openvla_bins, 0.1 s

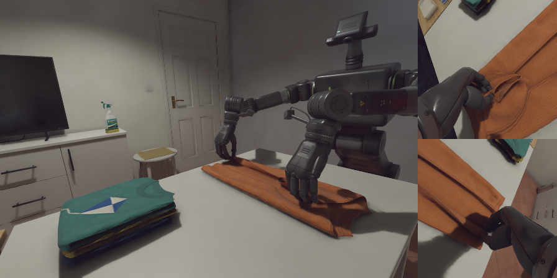R 98 74 815, 31 87 38, -75 47 -46, 9, tips 15 36 123, 21 59 125, 4 60 125, -14 66 123, -29 65 111. L 249 134 490, 32 86 39, 82 -46 34, 8, tips 15 -38 123, 22 -59 125, 5 -63 125, -14 -65 123, -30 -66 111. Base. Camera 293, -7 -97 -22

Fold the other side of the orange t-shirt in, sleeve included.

127 129 127 124 127 133 118 128 128 128 128 128 128 128 131 128 129 128 127 128 128 128 127 128 127 125 127 134 117 128 128 128 128 128 128 128 124 128 128 128 128 128 128 128 128 128 128
